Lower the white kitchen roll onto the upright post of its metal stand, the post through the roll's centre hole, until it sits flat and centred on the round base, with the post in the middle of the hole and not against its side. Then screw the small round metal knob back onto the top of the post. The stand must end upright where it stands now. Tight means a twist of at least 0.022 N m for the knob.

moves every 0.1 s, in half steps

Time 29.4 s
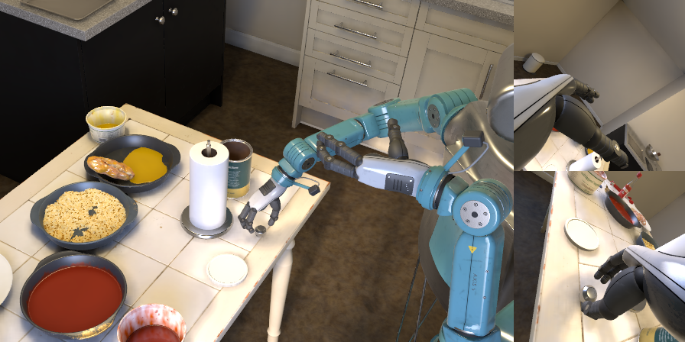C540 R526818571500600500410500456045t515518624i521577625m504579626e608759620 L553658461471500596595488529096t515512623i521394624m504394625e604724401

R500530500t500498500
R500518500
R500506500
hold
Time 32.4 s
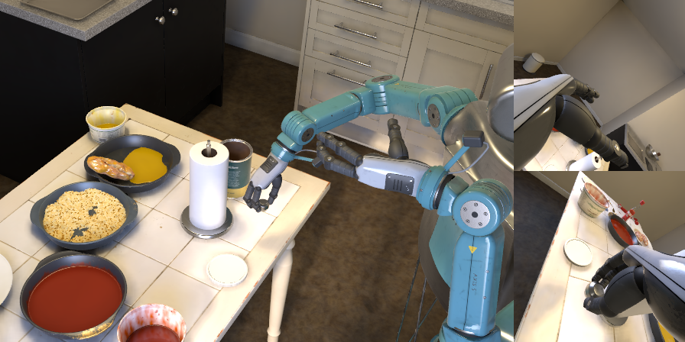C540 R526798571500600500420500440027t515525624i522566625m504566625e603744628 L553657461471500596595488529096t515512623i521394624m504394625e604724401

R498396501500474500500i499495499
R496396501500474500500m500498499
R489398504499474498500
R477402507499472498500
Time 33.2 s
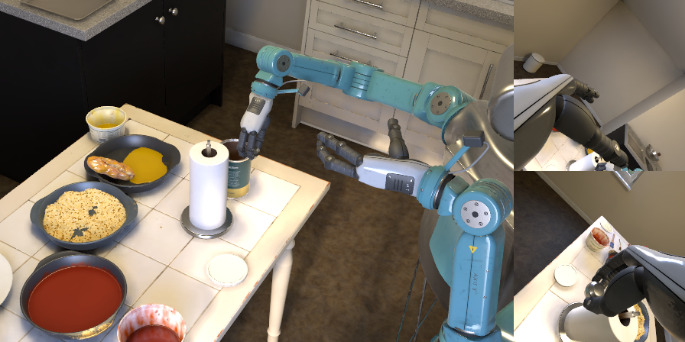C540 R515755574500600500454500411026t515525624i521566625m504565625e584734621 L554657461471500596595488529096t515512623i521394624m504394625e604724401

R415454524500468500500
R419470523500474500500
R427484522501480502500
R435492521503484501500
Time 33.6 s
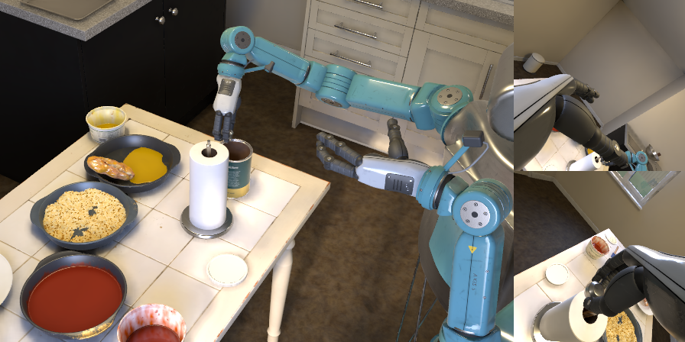C540 R499748579501600499474499404026t515525624i521566625m504565625e566727605 L553657461470500596595488529096t515512623i521394624m504394625e604724401

R446496516503488501500
R457500512503490501500
R473502508
hold
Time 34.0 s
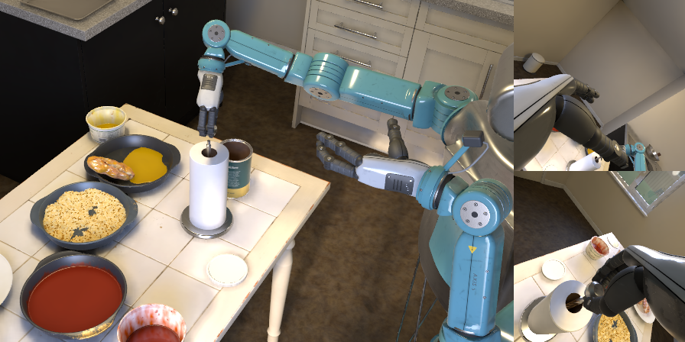C540 R490747581501600499482499402026t515525624i521566625m504565625e557712591 L553658461471500596595488529096t515512623i521394624m504394625e604724401

R496502506
R497502503503500501500
R498500501
hold
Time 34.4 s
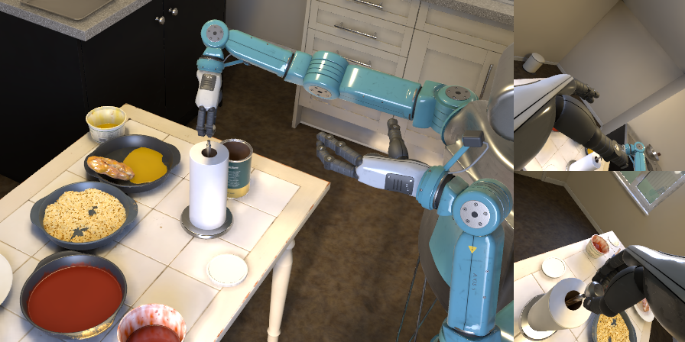C540 R490748582500600500482500402026t515525624i521566625m504565625e557711590 L553658461471500596595488529096t515512623i521394624m504394625e604724401

R500508500
R499520498
R499524496
R500522496
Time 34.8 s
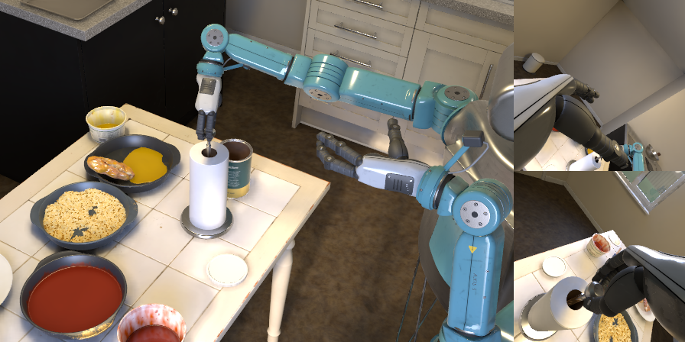C540 R489751581500600500482500402026t515525624i521566625m504565625e557714591 L553658461471500596595488529096t515512623i521394624m504394625e604724401

R501516497
R500510500
R501506502
R501502502
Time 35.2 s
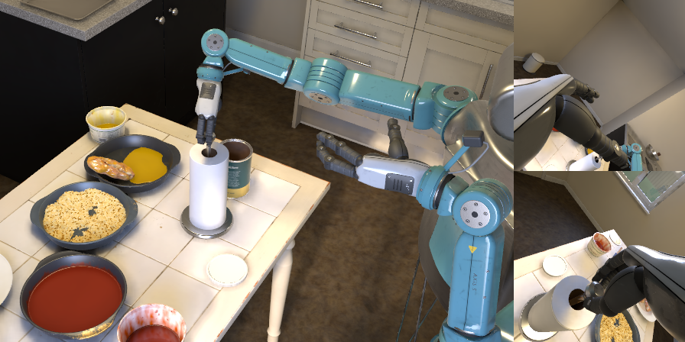C540 R490753581500600500482500402026t515525624i521566625m504565625e558716592 L553657461471500596595488529096t515512623i521394624m504394625e604724401

R501502504
R500502504
R500502504
R497500499
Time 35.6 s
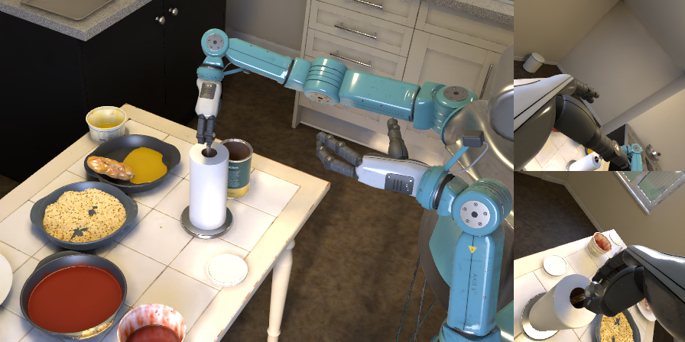C540 R490753582500600500482500402026t515525624i521567625m504565625e558716592 L553658461471500596595488529096t515512623i521394624m504394625e604724401

hold
R499502498
R502502499
hold
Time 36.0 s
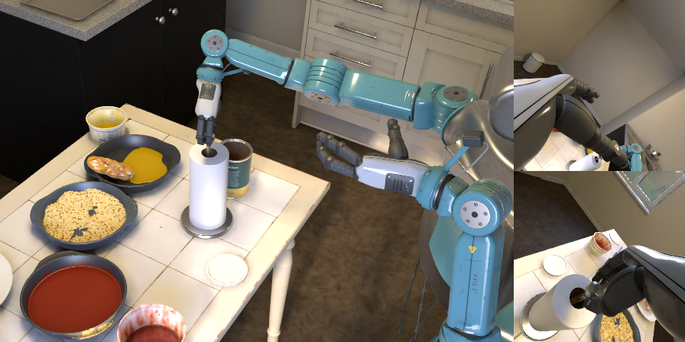C540 R489754582500600500482500402026t515525624i521566625m504565625e558716592 L553657461471500596595488529096t515512623i521394624m504394625e604724401

hold
hold
R500504500
R498508501500504500500
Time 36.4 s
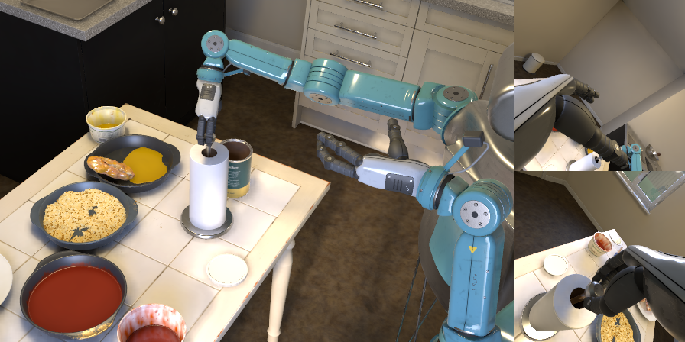C540 R490754582500600500481500402026t515525624i521567625m504565625e558717592 L553657461471500596595488529096t515512623i521394624m504394625e604724401

R498508501500522500500t500506499i500496499m500499500
R498504501500542500500
R501502502498550501500
R500502500498556501500
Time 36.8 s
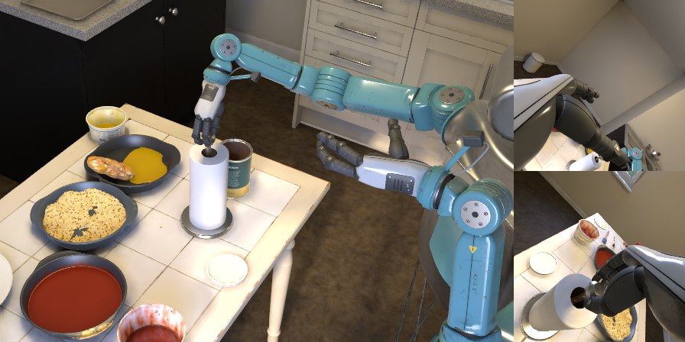C540 R489755582500600500453500412026t516525624i521567625m504566625e563727601 L554657461471500596595488529096t515512623i521394624m504394625e604724401

R498502501500574500500
R498502501500594500500
R500502500500604500500
R501502502498604501500
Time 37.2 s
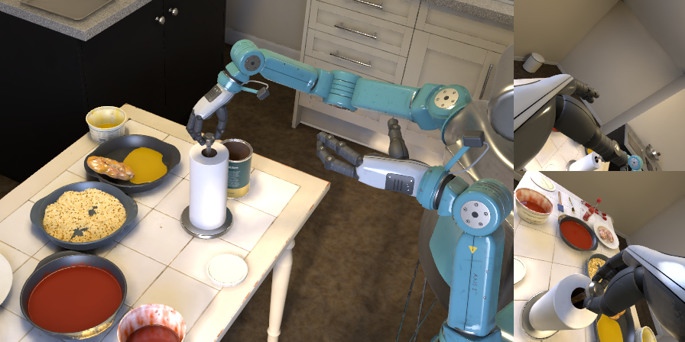C540 R489755582501600501412501453026t515525624i521567625m504566625e573734611 L554657461471500596595488529096t515512623i521394624m504394625e604724401

R499502503498604501500
R498502501500606500500
R498502501500606500500
R499500503501606502500
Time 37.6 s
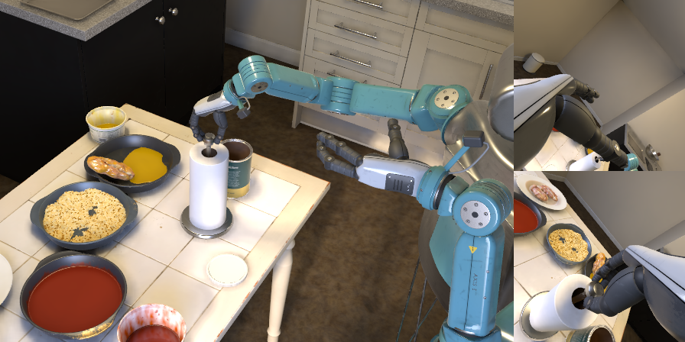C540 R489755582501600500407501537026t516525624i521567625m504566625e571736608 L554657461471500596595488529096t515512623i521394624m504394625e604724401

R501500502501604502500e457498437
R501500502500602500500
R501500502500584500500
R499500498500562500500e471466464
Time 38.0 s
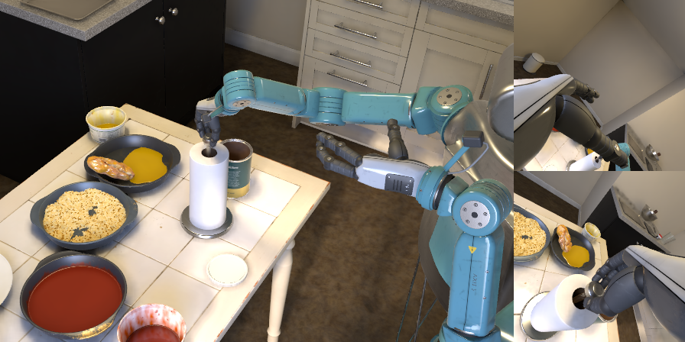C540 R489755582500600499450501587026t516525625i521567625m504566625e562735594 L553658461471500596595488529096t515512623i521394624m504394625e604724401

R499500498502552499500e477430492
R501500502502548499500e481422496
R501500502500532500500
hold
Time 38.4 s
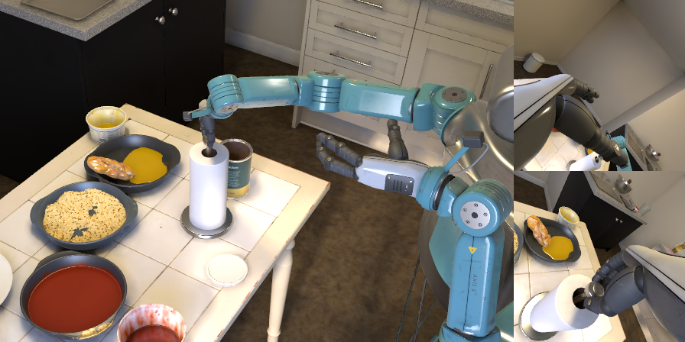C540 R489755582500600500476500597026t515525625i521567625m504566625e558723591 L553658461471500596595488529096t515512623i521394624m504394625e604724401

hold
R501500502500500500500t500504499i500497499e501492504
R501500502500504500500t500501500i500499500m500499500e501490502
Rt500499500i500501500m500501500e500492500
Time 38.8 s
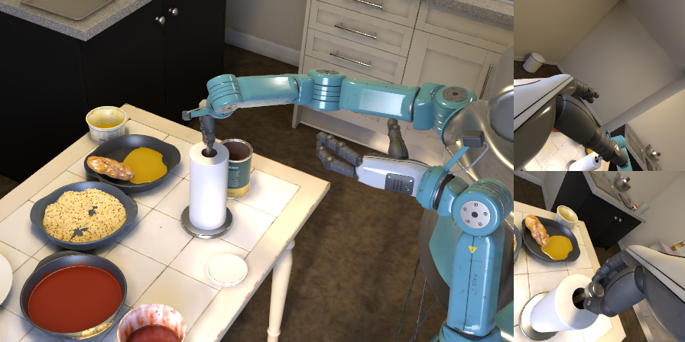C540 R489755582500600500478500598027t515524625i521567625m504565625e558722591 L553657461471500596595488529096t515512623i521394624m504394625e604724401

R500500500500504500500t500499500i500502500m500502500
R500500500500504500500t500499500i500503500m500503500
R500500500500496500500t500498500i500503500m500504500
R500500500500460500500t500495500i500505500m500507500
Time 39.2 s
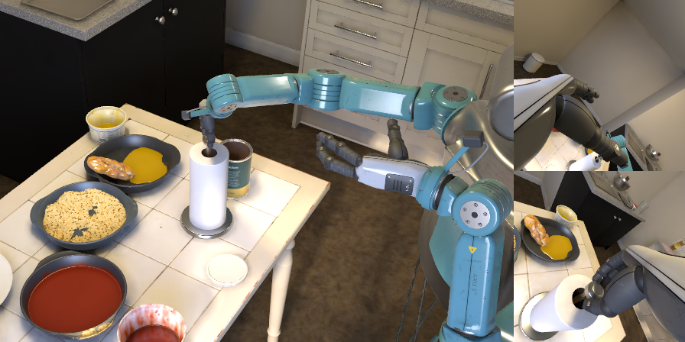C540 R489755582500600500475500597032t515522625i521570625m504569625e558721591 L553658461471500596595488529096t515512623i521394624m504394625e604724401

R500500500500422500500t500496500e535502574
R500500500500404500500t500498500
R500500500500400500500
R499500498498398501500t500501500
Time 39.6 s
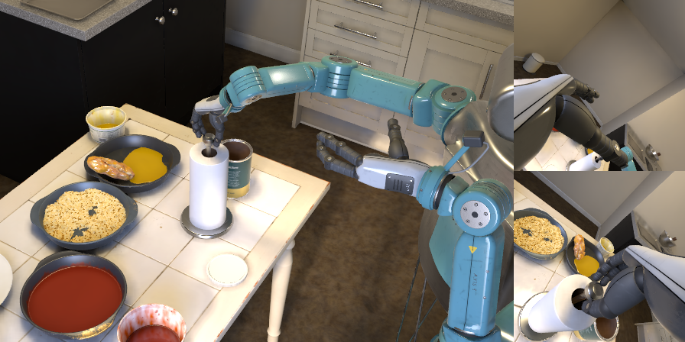C540 R489755582500600501419500558039t515519625i521573625m504574625e567722607 L553657461471500596595488529096t515512623i521394624m504394625e604724401

R500500500497398499500
R500498500497398499500
R499498498498398501500e533488536
R499500498498400501500
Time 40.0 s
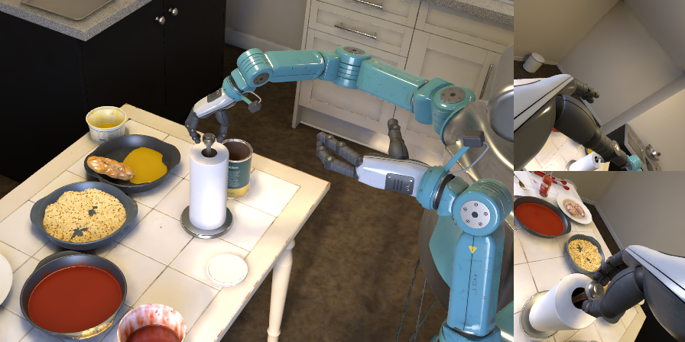C540 R489755582501600501400501497039t515520625i521574625m504574625e575721618 L554657461471500596595488529096t515512623i521394624m504394625e604724401

R500498500498400501500
R500498500498400501500
R498500501498400501500
R497500499498406501500
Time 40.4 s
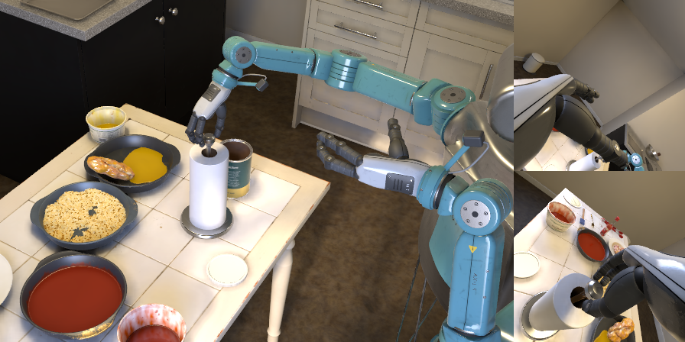C540 R489755582501600500434500425039t515520625i521574625m504574625e572721614 L554657461471500596595488529096t515512623i521394624m504394625e604724401

R499500498500412500500
R501500497501436502500
hold
R501500502502494499500
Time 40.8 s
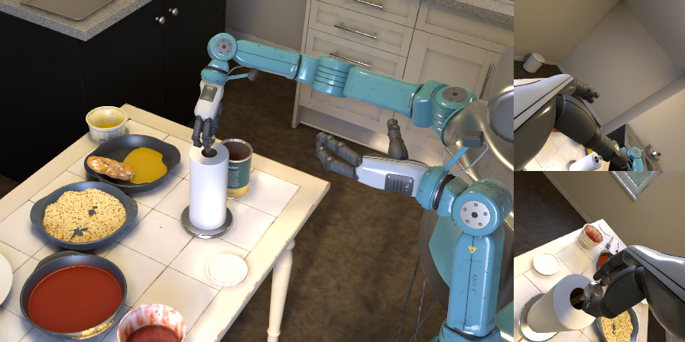C540 R489755581500600499466499406039t515520625i521574625m504574625e564719603 L553658461471500596595488529096t515512623i521394624m504394625e604724401

hold
hold
Rt500502500i500499500m500499500
Rt500506500i500495500m500495500
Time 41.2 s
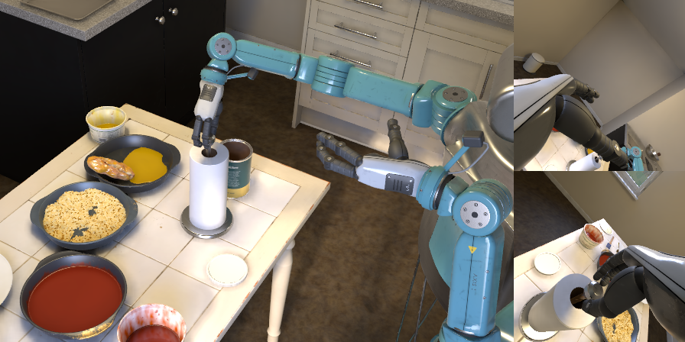C540 R489755582500600500466500406037t515521625i521573625m504574625e563719602 L553657461471500596595488529096t515512623i521394624m504394625e604724401

hold
Rt500506500i500495500m500495500
Rt500500499i500495500m500495500
Ri500495500m500495500
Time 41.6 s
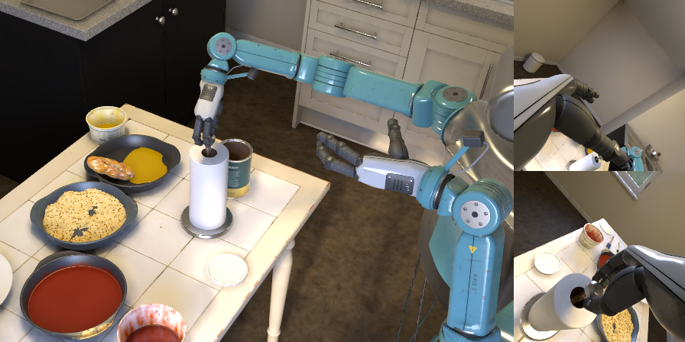C540 R489755582500600500466500406028t515524625i521568626m504567625e563719603 L554657461471500596595488529096t515512623i521394624m504394625e604724401

Ri500499500m500495500
Rm500495500
Rm500494500
Rt500502500i499497499m500499499
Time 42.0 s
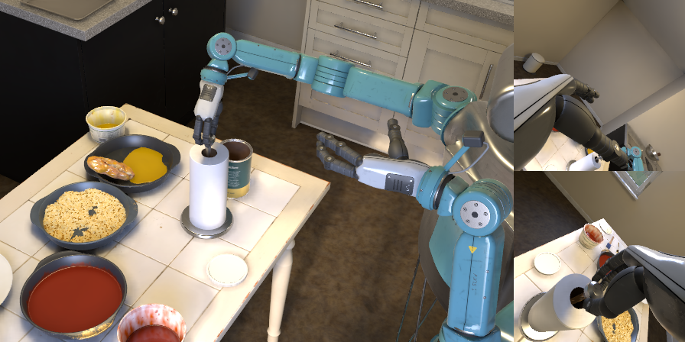C540 R489755581500600500466500406027t515523624i522567626m504563626e563719602 L553657461471500596595488529096t515512623i521394624m504394625e604724401

Ri499496499
R501500502500522500500t500503500
R501500502500554500500i500498500
R501500504500578500500
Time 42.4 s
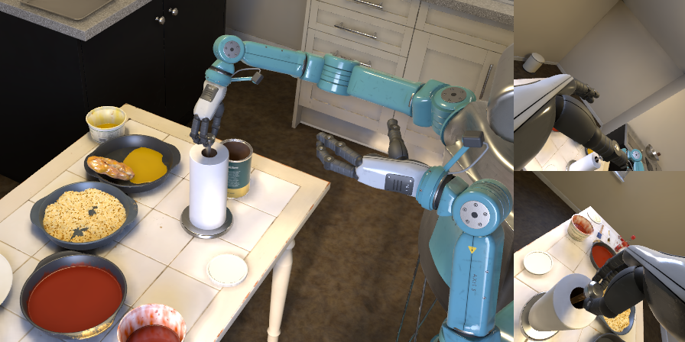C540 R489755582501600500443501418027t515524624i521567626m504564625e567721608 L553657461471500596595488529096t515512623i521394624m504394625e604724401

R501500502500592500500e557500564
R501502502501598502500t500501500
R501502502499600503500i500496499
R500502500498600501500
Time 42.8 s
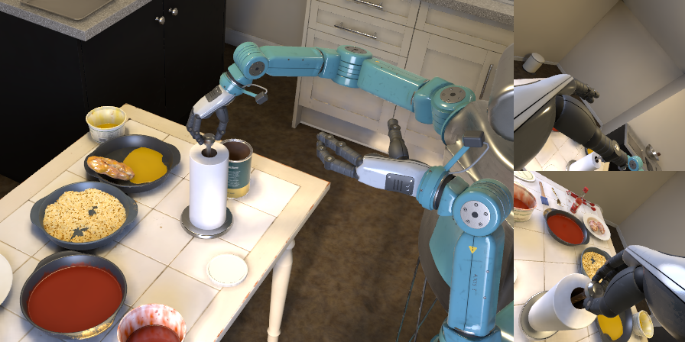C540 R489755582500600500403500475027t515524624i521567626m504564625e576720618 L554657461471500596595488529096t515512623i521394624m504394625e604724401

R500502500500602500500
R500502500500604500500
R501500502501606502500i500497500e460502458
R501500502501606502500
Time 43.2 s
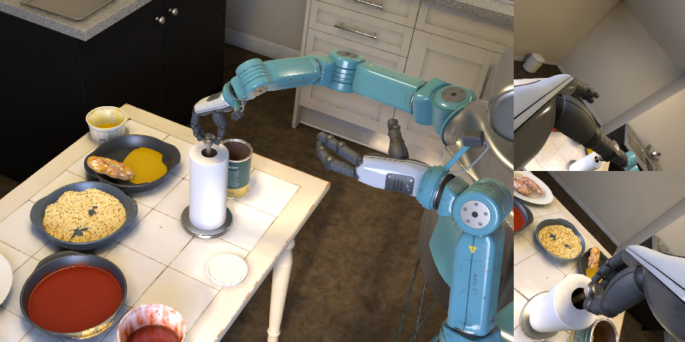C540 R489755582500600499408501540027t515524624i521567626m504564625e571721613 L554657461471500596595488529096t515512623i521394624m504394625e604724401

R502500499502606499500
R502502499502606499500t500502499
R502502499502602499500
R501502497502598499500e455474410
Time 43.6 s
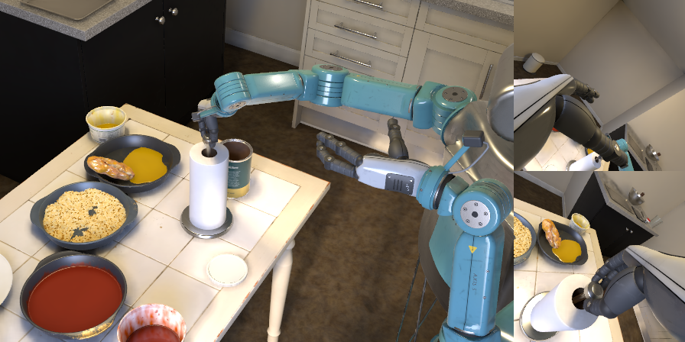C540 R489756582500600499470501595027t515523624i522566626m504564625e560722597 L553657461471500596595488529096t515512623i521394624m504394625e604724401

R501500497502570499500e469464435
hold
hold
R500498500500502500500
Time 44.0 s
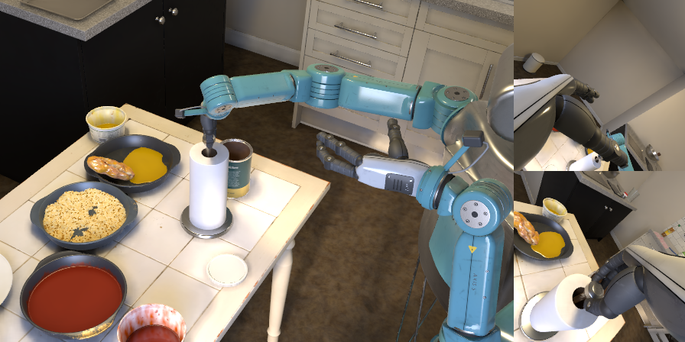C540 R489756582500600500492500600027t515523624i522566626m504564625e556717589 L553658461471500596595488529096t515512623i521394624m504394625e604724401

hold
hold
hold
R500498500500502500500t500501500i500499500
R500498500500504500500t500499500i500501500m500501500
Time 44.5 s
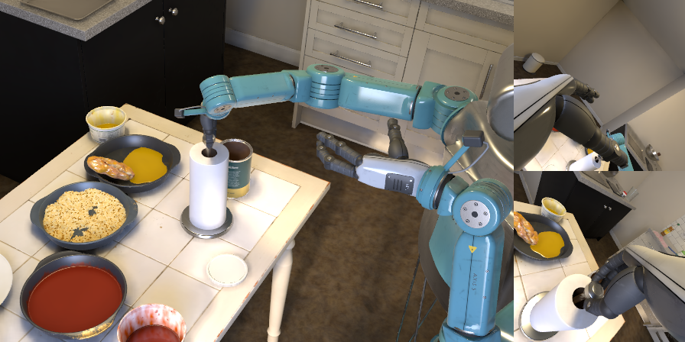C540 R489755582500600500493500600027t515523624i522566626m504564625e556717588 L553657461471500596595488529096t515512623i521394624m504394625e604724401

R499498498500506500500
Rt500498500i500502500m500502500e499492496
R500500500500496500500t500497500i500503500m500503500
R501500502500458500500t500496500i500504500m500504500
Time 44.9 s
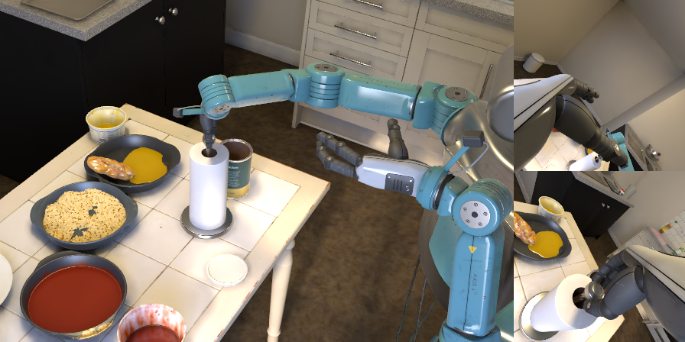C540 R489755582500600500494500600031t515521624i522568626m504566625e556716588 L553658461471500596595488529096t515512623i521394624m504394625e604724401

R500500500500418500500i500506499m500507500
R501500502500398500500t501500500e550500596
R500502500500392500500i500502499
R500500500500392500500
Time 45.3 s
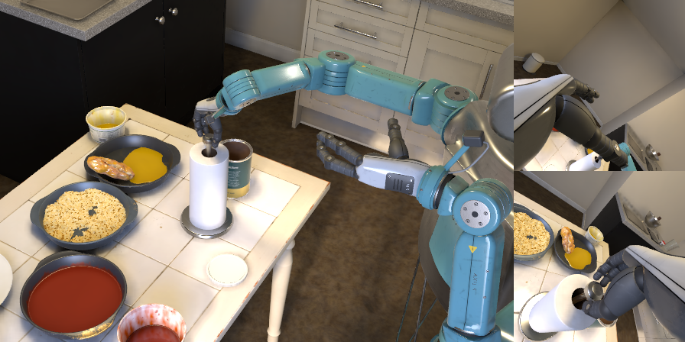C540 R489755582500600500440500580039t515519624i522574625m504572625e565717606 L554657461471500596595488529096t515512623i521394624m504394625e604724401

R500500500498394501500m501501500
R500500500497394499500
R500500500497394499500
R500498500498396501500
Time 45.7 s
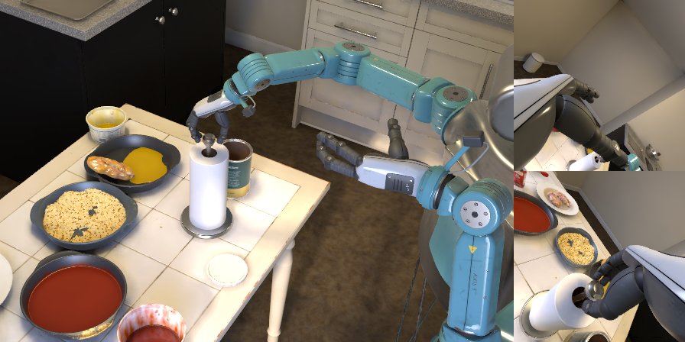C540 R489755582501600500400501505038t515520624i522574625m504573625e575717618 L554657461471500596595488529096t515512623i521394624m504394625e604724401

R498500501498400501500e510498509
R498498501498402501500
R498498501498404501500
R498500501498406501500
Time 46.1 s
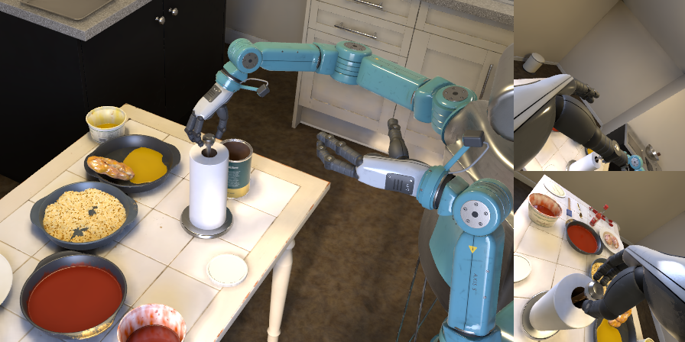C540 R489755582501600500422501437038t515520624i522574625m504573625e574718617 L554657461471500596595488529096t515512623i521394624m504394625e604724401

R500502500500410500500
R499500498501422502500
R501500497501452502500
hold
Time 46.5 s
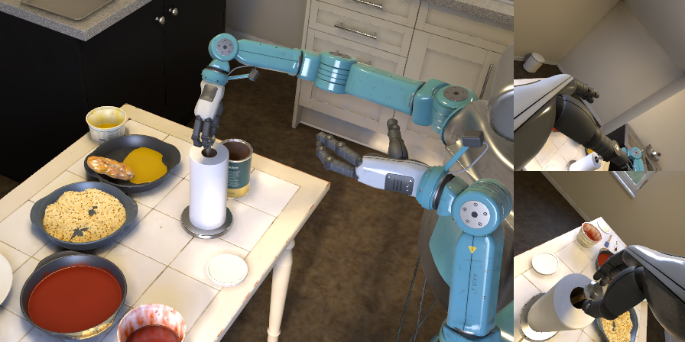C540 R489755581500600499465499406038t515520624i522574625m504573625e564717604 L553658461471500596595488529096t515512623i521394624m504394625e604724401

hold
hold
Rt500503500i499497500m500497500
Rt500504500i499496500m500495500
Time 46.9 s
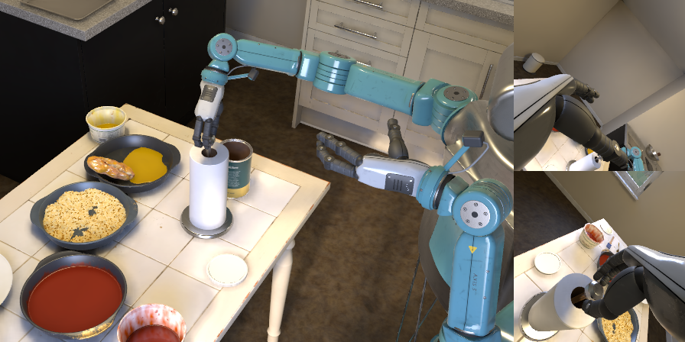C540 R489755582500600500466500406038t515520624i521573625m504573625e564717604 L553657461471500596595488529096t515512623i521394624m504394625e604724401

hold
Rt500503500i500496500m500495500
Rt500503500i500496500m500495500
Ri500496500m500495500
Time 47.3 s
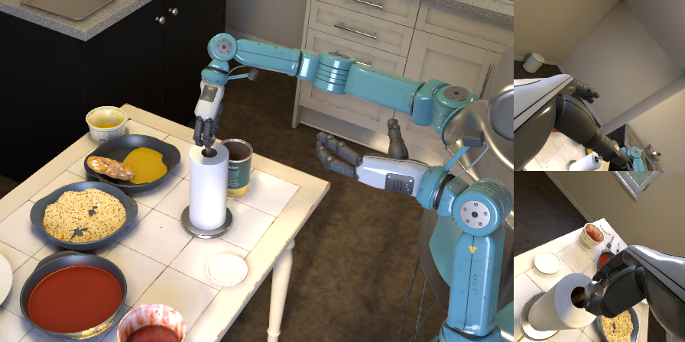C540 R489755582500600500466500406029t516524624i521568625m505567625e564717604 L553657461471500596595488529096t515512623i521394624m504394625e604724401

Rt500498500i500496500m500498500
Rt500501500i500499500m500500499
R500500500500508500500t500502500
R499500503500538500500i500501500
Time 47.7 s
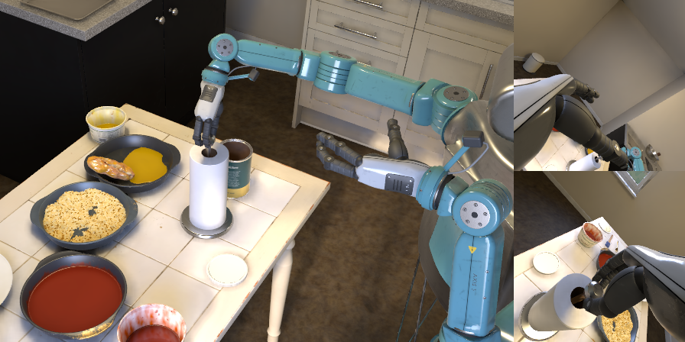C540 R489755581500600500464500407028t515523624i521567625m504566625e564717605 L553658461471500596595488529096t515512623i521394624m504394625e604724401

R499500503500568500500t500503500i500499500m500499500e552504568
R501500502500584500500
R500502500498592501500
R500502500498594501500i500498499
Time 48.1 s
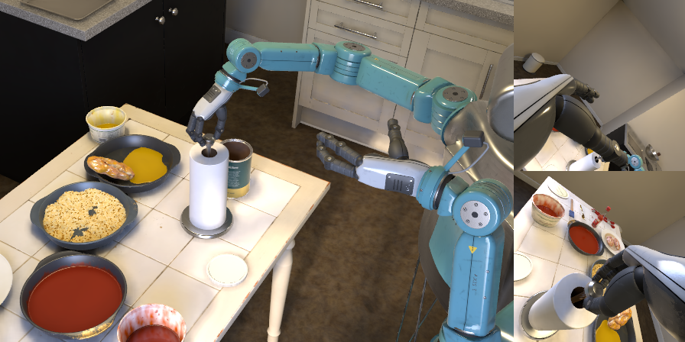C540 R489755582500600501419501442028t516524624i521568626m504566625e575717617 L553657461471500596595488529096t515512623i521394624m504394625e604724401

R500502500498594501500
R500502500498596501500
R500502500498600501500
R500500500500604500500e469494469
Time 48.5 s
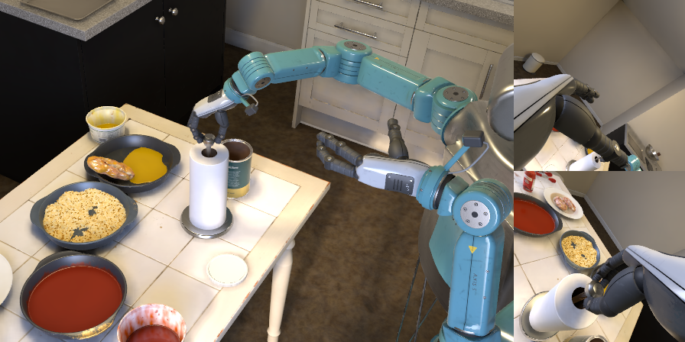C540 R489756582500600500400500508028t515524624i521568625m504566625e575717618 L554657461471500596595488529096t515512623i521394624m504394625e604724401

R500500500500606500500
R500500500500606500500
R501500502500606500500
R501500502502606499500
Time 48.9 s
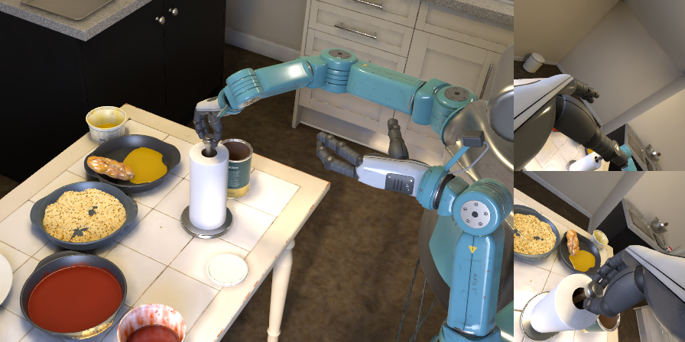C540 R489756582499600499442500582028t515524625i521567625m504566625e565717606 L554657461471500596595488529096t515512623i521394624m504394625e604724401

R500500500501606497500
R502500499501594497500e455494406
R502500499502554499500
R502500499
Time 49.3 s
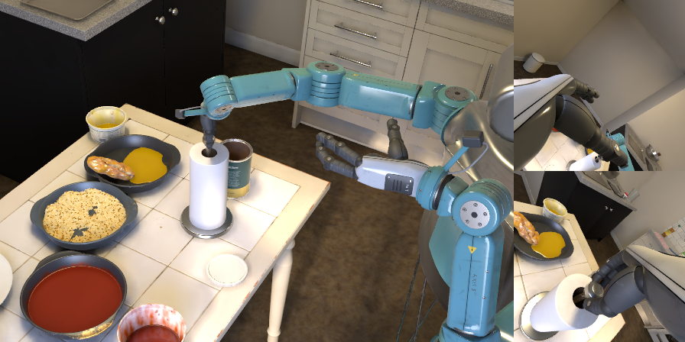C540 R489756582500600500492500600028t515524625i521567625m504566625e557716589 L553658461471500596595488529096t515512623i521394624m504394625e604724401

R502500499500502500500i500499500
hold
hold
R500500500500502500500t500502500i500499500
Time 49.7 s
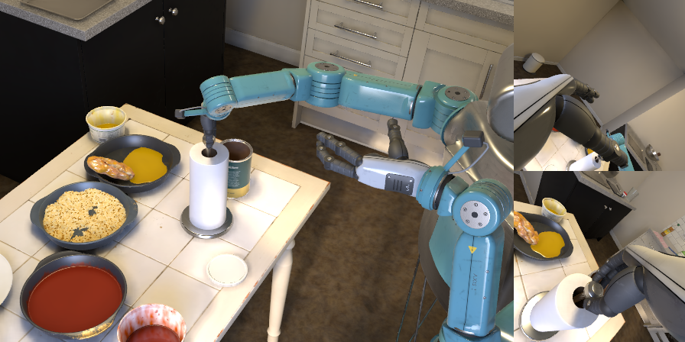C540 R489756582500600500493500600028t515524625i521568625m504566625e556716589 L553657461471500596595488529096t515512623i521394624m504394625e604724401

Rt500501500
R500500500500504500500t500499500i500501500m500501500
R500500500500504500500t500498500i500502500m500502500
R500500500500504500500t500497500i500503500m500503500
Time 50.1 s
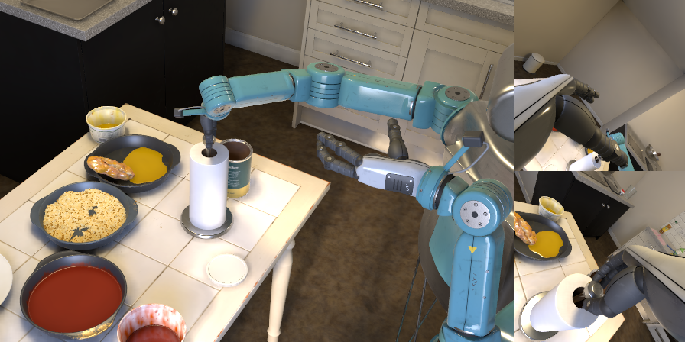C540 R489756582500600500495500600030t515522625i521569625m504567625e556716588 L553658461471500596595488529096t515512623i521394624m504394625e604724401

R500500500500496500500t500497500i500503500m500503500
R498500501500458500500t500497500i500503500m500506500
R498500501500416500500i500503500e537498584
R501500502500398500500t500499500
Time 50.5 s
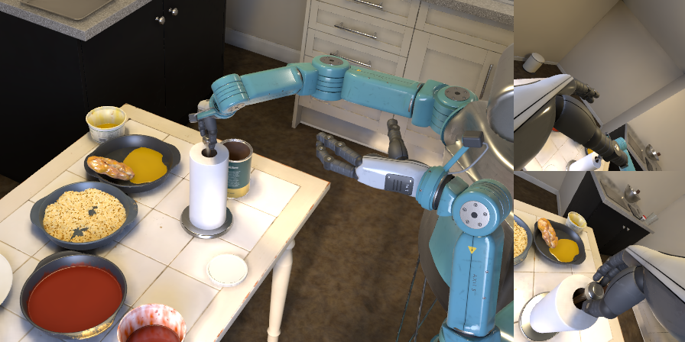C540 R489756582500600500457500590038t515520625i521573625m504573625e560716597 L553657461471500596595488529096t515512623i521394624m504394625e604724401

R502500499500394500500
R499500498499392498500
R499500498497392499500t500501500
R500500500498394501500
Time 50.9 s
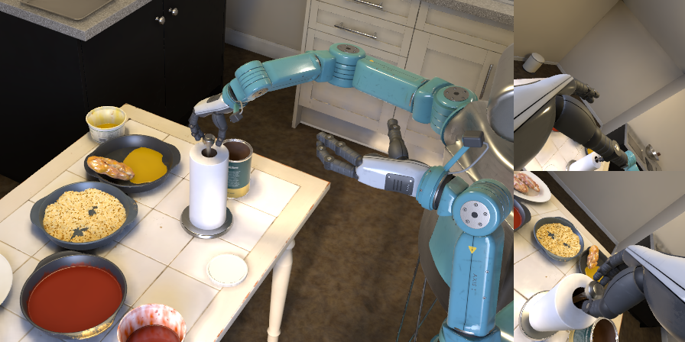C540 R489756582501600501406501533039t515520625i521573625m504573625e571717613 L553657461471500596595488529096t515512623i521394624m504394625e604724401

R500500500498394501500
R500500500498396501500
R500498500498400501500e511496511
R498498501498404501500
